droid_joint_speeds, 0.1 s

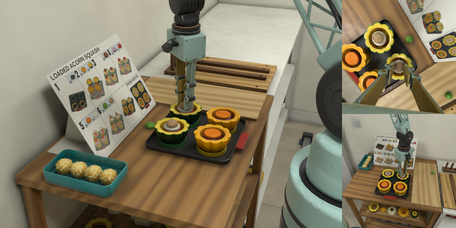R joints 67 42 117 0 21 -90, 294 -622 91, 0 0 -100, 40 -92 0, 34. Torso joints 228. Base. Camera 424 618 713, -6 -88 -48, -100 7 0

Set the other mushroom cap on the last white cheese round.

[0.00, 0.00, 0.00, 0.00, 0.00, 0.00, 0.72, 0.000, 0.000, 0.000, 0.00]
